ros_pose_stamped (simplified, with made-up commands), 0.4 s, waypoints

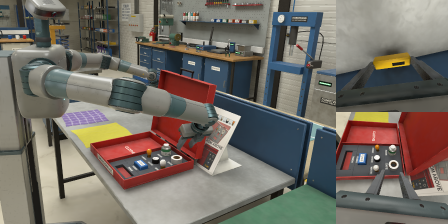R 653 -222 973, -15 64 -76, 97 23 0, 47. L 690 649 887, 36 11 -93, -29 96 0, 119. Base. Camera 377 -1387 1513, 16 94 -31, 99 -16 2
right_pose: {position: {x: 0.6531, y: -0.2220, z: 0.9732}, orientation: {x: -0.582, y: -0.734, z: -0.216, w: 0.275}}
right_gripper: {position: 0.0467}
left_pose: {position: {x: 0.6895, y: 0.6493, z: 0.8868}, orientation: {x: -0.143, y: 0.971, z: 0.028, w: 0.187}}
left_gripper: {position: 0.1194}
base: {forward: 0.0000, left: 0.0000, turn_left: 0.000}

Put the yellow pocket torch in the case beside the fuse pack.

right_pose: {position: {x: 0.6525, y: -0.2224, z: 0.9736}, orientation: {x: -0.582, y: -0.734, z: -0.217, w: 0.275}}
left_pose: {position: {x: 0.6506, y: 0.6009, z: 0.9693}, orientation: {x: -0.121, y: 0.982, z: 0.021, w: 0.146}}
left_gripper: {position: 0.1134}
